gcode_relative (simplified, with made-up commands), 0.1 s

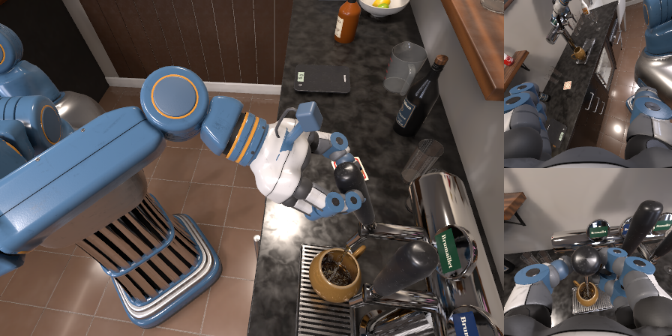R 366 -656 1404, 56 -72 -42, -80 -59 -7, 24, tips 0 -28 115, 15 21 118, -16 16 117. L 390 63 1504, -10 -84 -54, -85 35 -38, 115, tips 0 72 116, 15 -71 117, -15 -71 117. Camera 177 -756 1715, 30 50 -81, 80 -59 -6

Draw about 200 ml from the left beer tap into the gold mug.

T1 G91 G1 X0.0 Y0.0 Z0.0 A0.0 B0.0 C0.0 S9.2
